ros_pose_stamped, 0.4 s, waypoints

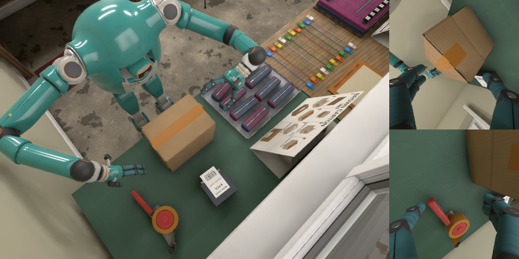R 498 -308 133, 23 38 -90, 24 87 43, 110, tips 0 -64 145, 12 63 147, -12 63 147. L 482 155 226, -5 -83 -56, 72 36 -59, 110, tips 0 64 146, 12 -62 147, -12 -63 146. Base. Camera 817 -211 1096, -30 23 -93, 64 77 -2
right_pose: {position: {x: 0.4985, y: -0.3082, z: 0.1335}, orientation: {x: 0.145, y: 0.963, z: 0.210, w: 0.086}}
right_gripper: {position: 0.1103}
right_thumb: {thumb_x: 0.0000, thumb_y: -0.0644, thumb_z: 0.1454}
right_index: {index_x: 0.0115, index_y: 0.0633, index_z: 0.1468}
right_middle: {middle_x: -0.0115, middle_y: 0.0627, middle_z: 0.1467}
left_pose: {position: {x: 0.4822, y: 0.1555, z: 0.2259}, orientation: {x: 0.356, y: 0.808, z: -0.440, w: 0.164}}
left_gripper: {position: 0.1099}
left_thumb: {thumb_x: 0.0000, thumb_y: 0.0644, thumb_z: 0.1457}
left_index: {index_x: 0.0115, index_y: -0.0625, index_z: 0.1467}
left_middle: {middle_x: -0.0115, middle_y: -0.0628, middle_z: 0.1465}
base: {forward: 0.0000, left: 0.0000, turn_left: 0.000}

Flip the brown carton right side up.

right_pose: {position: {x: 0.4837, y: -0.2692, z: 0.1394}, orientation: {x: -0.248, y: 0.924, z: 0.254, w: 0.146}}
right_gripper: {position: 0.1104}
right_thumb: {thumb_x: 0.0000, thumb_y: -0.0644, thumb_z: 0.1451}
right_index: {index_x: 0.0115, index_y: 0.0625, index_z: 0.1467}
right_middle: {middle_x: -0.0115, middle_y: 0.0630, middle_z: 0.1467}
left_pose: {position: {x: 0.4680, y: 0.1546, z: 0.1458}, orientation: {x: 0.597, y: 0.620, z: -0.426, w: 0.278}}
left_gripper: {position: 0.1102}
left_index: {index_x: 0.0115, index_y: -0.0628, index_z: 0.1466}
left_middle: {middle_x: -0.0115, middle_y: -0.0630, middle_z: 0.1468}
base: {forward: 0.0001, left: 0.0000, turn_left: 0.000}
